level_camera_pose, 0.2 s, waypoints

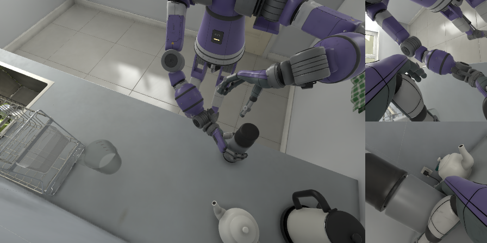R 272 707 272, 97 -8 -22, -22 0 -97, 80, tips 15 -12 123, 21 83 125, 4 84 125, -12 84 122. L 176 484 340, -47 81 -36, 40 -17 -90, 90, tips 15 6 124, 21 -99 125, 4 -99 125, -12 -100 122. Camera 835, 2 88 48, 100 -2 0
R568677318597492478478500403080t500500500i500500500m500500500r500500500 L544621335453581464540483410090t500500500i500500500m500500500r500500500

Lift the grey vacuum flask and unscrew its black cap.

R568677318597492478478500402078i501500500m500495500r500495500 L538622336454582466497460408090i500501500r500499500
